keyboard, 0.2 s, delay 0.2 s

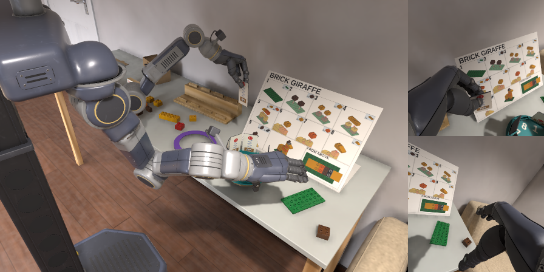R 190 511 537, 41 87 27, 88 -45 12, 96, tips 15 -12 123, 21 106 124, 4 106 125, -13 107 122, -28 104 102. L 143 443 945, 37 85 -38, -79 7 -60, 0, tips 15 -39 124, 24 -51 126, 7 -52 125, -10 -42 56, -22 -42 51. Camera 710, 1 58 82, 100 -1 0

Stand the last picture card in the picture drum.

L> d22 f1 s42 k1 e2
